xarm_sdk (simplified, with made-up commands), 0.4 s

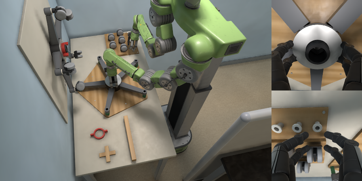R 174 -523 48, 24 -2 -97, 8 100 0, 34, tips 19 -25 147, 18 25 146, -18 25 146, -18 -25 146. L 398 -213 55, 0 0 -100, 8 100 0, 105, tips 18 62 148, 18 -60 147, -18 -58 147, -18 63 147. Base. Camera 499 719 1259, -16 -54 -82, -96 28 1
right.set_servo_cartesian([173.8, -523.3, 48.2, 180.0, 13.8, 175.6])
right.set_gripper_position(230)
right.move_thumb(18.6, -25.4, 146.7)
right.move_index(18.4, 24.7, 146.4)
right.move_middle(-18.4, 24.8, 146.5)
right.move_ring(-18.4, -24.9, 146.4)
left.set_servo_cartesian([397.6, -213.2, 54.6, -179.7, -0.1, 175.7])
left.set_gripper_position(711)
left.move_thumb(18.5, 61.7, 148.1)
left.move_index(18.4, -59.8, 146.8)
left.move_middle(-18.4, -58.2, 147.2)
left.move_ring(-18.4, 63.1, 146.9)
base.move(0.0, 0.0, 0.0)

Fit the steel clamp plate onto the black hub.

right.set_servo_cartesian([174.0, -523.6, 48.1, 180.1, 13.8, 175.6])
right.set_gripper_position(231)
right.move_index(18.4, 25.1, 146.5)
right.move_middle(-18.4, 25.2, 146.5)
right.move_ring(-18.4, -24.6, 146.7)
left.set_servo_cartesian([396.8, -212.5, 51.8, -179.9, -0.2, 175.7])
left.set_gripper_position(720)
left.move_thumb(18.5, 63.0, 148.0)
left.move_index(18.4, -61.0, 146.8)
left.move_middle(-18.4, -59.3, 147.1)
left.move_ring(-18.4, 64.4, 146.8)
base.move(0.0, -0.1, 0.0)
